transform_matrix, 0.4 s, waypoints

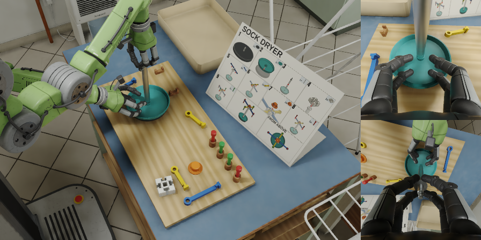R 507 26 238, 0 0 -100, -22 98 0, 2, tips 19 -9 145, 18 9 146, -18 8 145, -18 -8 145. L 469 24 65, 77 -1 -63, -1 -100 0, 31, tips 19 24 147, 18 -24 147, -18 -24 147, -18 24 147. Base. Camera 190 -810 1108, 29 53 -80, 88 -47 0
right matrix: -0.976 -0.218 0.001 0.507 -0.218 0.976 -0.003 0.026 0.000 -0.003 -1.000 0.238; gripper: 0.002; thumb: 0.019 -0.009 0.145; index: 0.018 0.009 0.146; middle: -0.018 0.008 0.145; ring: -0.018 -0.008 0.145
left matrix: 0.632 -0.007 0.775 0.469 -0.003 -1.000 -0.007 0.024 0.775 0.003 -0.632 0.065; gripper: 0.031; thumb: 0.019 0.024 0.147; index: 0.018 -0.024 0.147; middle: -0.018 -0.024 0.147; ring: -0.018 0.024 0.147
base: 0.000 0.000 0.000

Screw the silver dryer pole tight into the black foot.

right matrix: -0.724 0.690 0.000 0.508 0.690 0.724 -0.002 0.025 -0.001 -0.001 -1.000 0.239; gripper: 0.000; thumb: 0.019 -0.001 0.142; index: 0.018 -0.006 0.139; middle: -0.018 -0.005 0.140; ring: -0.018 0.005 0.139
left matrix: 0.648 -0.001 0.761 0.468 0.004 -1.000 -0.004 0.027 0.761 0.006 -0.648 0.057; thumb: 0.019 0.023 0.147; index: 0.018 -0.023 0.146; middle: -0.018 -0.028 0.148; ring: -0.018 0.026 0.147
